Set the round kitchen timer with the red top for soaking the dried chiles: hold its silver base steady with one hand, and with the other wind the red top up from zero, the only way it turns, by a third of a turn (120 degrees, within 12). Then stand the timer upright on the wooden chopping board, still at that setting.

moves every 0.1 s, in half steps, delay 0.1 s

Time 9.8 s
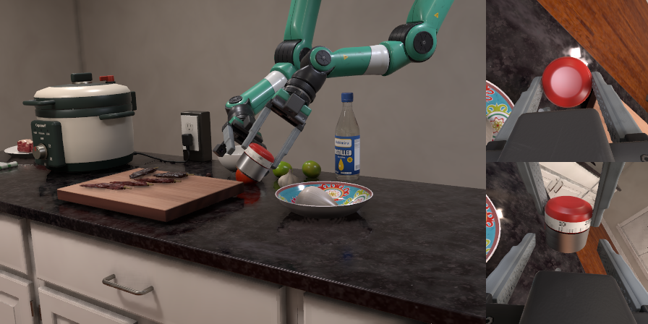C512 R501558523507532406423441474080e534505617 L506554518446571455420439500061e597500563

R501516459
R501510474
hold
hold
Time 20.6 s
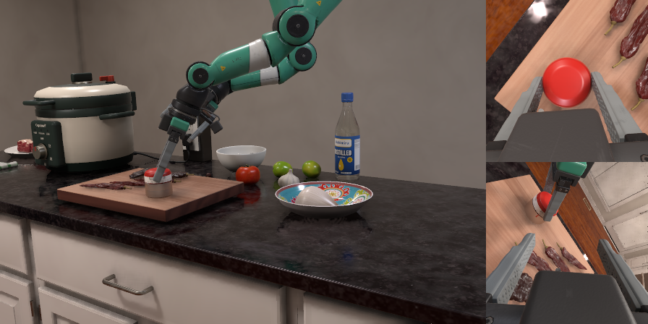C512 R456546587455539420428431506080e541505649 L448570552456590495489500599061e529488561

hold
hold
hold
L498494499500500504500
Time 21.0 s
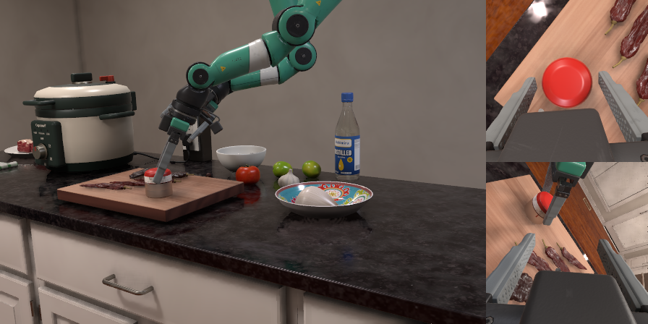C512 R456546587455539420428431506080e541505649 L448570552456590495489500599080e529488561

L500486500498500513500
L506472501497500523500
L519458503496500530500
L536440504496500536500
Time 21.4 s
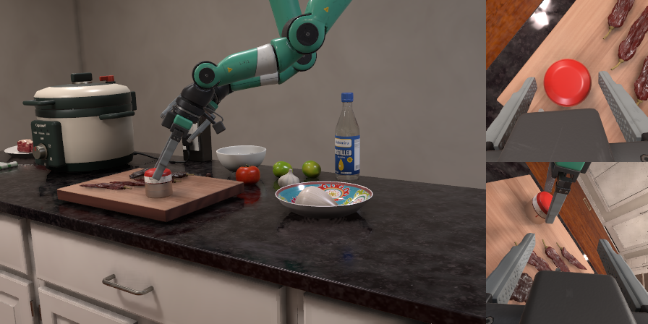C512 R456546587455539420428431506080e541505649 L448567552449586494489500599080e535493562

L555426505496500540500
L568420507497500538500
L572422509496500534500
L561434508497500528500
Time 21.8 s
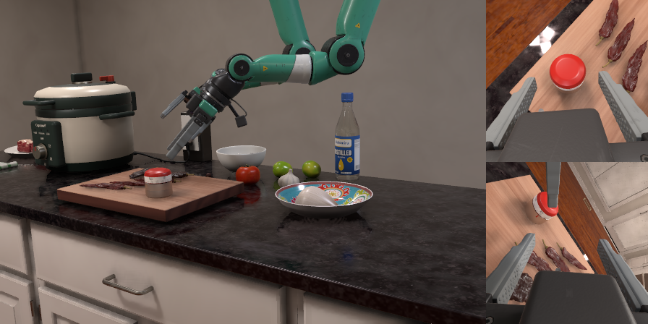C512 R456546587455539420428431506080e541505649 L457555553431572492489500599080e557505564

L548450506497500519500
L528470503499500511500
hold
hold
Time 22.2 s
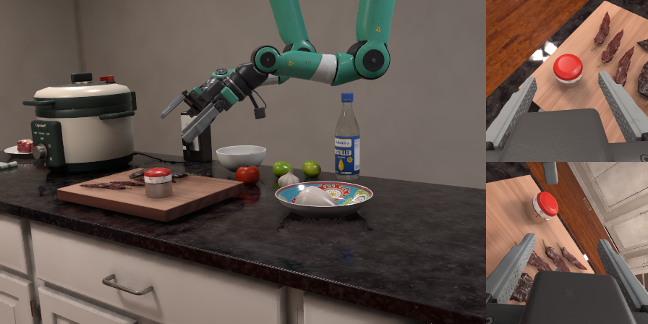C512 R456546587455539420428431506080e541505649 L465547554424565491489500599080e572508566

hold
L502500501
hold
hold
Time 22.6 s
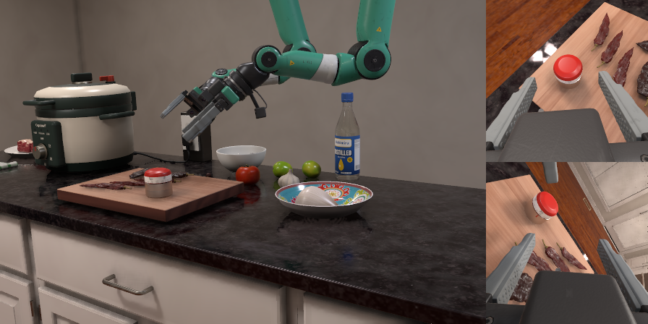C512 R456546587455539420428431506080e541505649 L465546554424564492489500599080e573508566

hold
hold
hold
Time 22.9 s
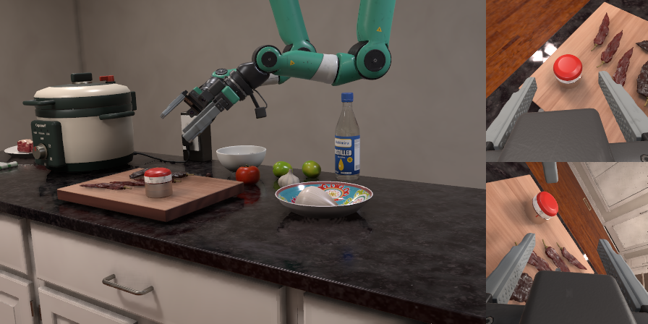C512 R456546587455539420428431506080e541505649 L465546554424564492489500599080e573508566

hold
hold
hold
hold
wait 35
done
